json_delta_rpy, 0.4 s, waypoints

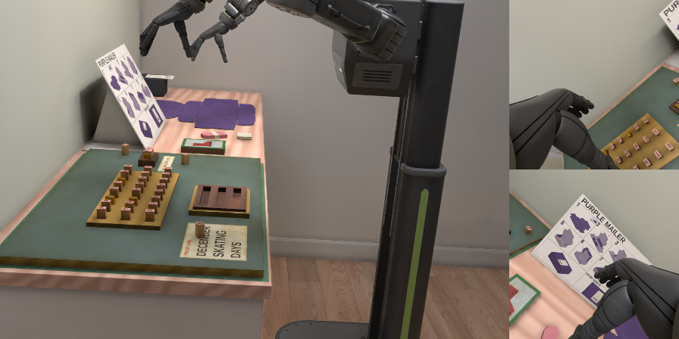R 473 -351 1063, 0 0 -100, 100 0 0, 81, tips 13 -10 103, 18 89 104, 3 90 105, -11 90 102, -24 88 86. L 540 171 1145, 0 0 -100, -100 0 0, 81, tips 13 10 103, 18 -89 104, 3 -90 105, -11 -90 102, -24 -88 86. Base. Camera 359 1654 1343, -2 -95 -30, -100 0 6

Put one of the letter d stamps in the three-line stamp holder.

{"right": {"position": {"x": 1.9, "y": -1.9, "z": -102.9}, "rotation": {"roll": 0.0, "pitch": 0.1, "yaw": 0.0}}, "left": {"position": {"x": 2.0, "y": -1.8, "z": -102.2}, "rotation": {"roll": 0.0, "pitch": 0.1, "yaw": 0.0}}, "base": {"forward": 0.2, "left": -0.2, "turn_left": 0.0}}
